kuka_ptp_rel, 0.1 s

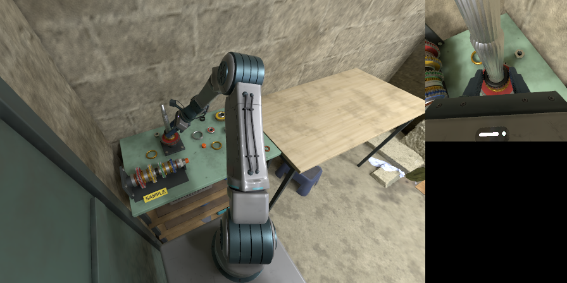R joints 25 47 21 98 52 39 59, 647 53 118, 28 66 -70, 92 -39 0, 49. Torso joints 519. Camera -8 117 748, 60 -28 -75, -42 -91 0

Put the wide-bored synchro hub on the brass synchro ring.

PTP_REL {A1 0.13, A2 0.59, A3 0.19, A4 0.04, A5 0.23, A6 -0.50, A7 -0.72}
GRIP(39.1)
